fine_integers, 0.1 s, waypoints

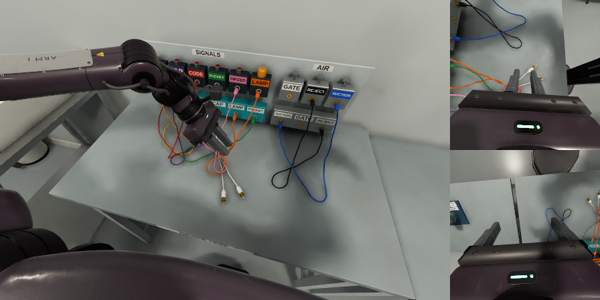R 343 -383 381, 0 0 -100, 0 100 0, 110. L 443 95 179, -4 -63 -78, -100 6 0, 23. Base. Head 14 52. Camera 127 18 583, 60 15 -79, 24 -97 0
34347,-38335,38130,0,-31396,-17,11000,44251,9498,17937,17721,-18719,6186,2323,0,0,0,2444,9060

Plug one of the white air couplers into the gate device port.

34346,-38407,38106,2,-31406,-17,11000,43373,9984,16590,16059,-19868,5606,3323,-9,30,2,2272,9060
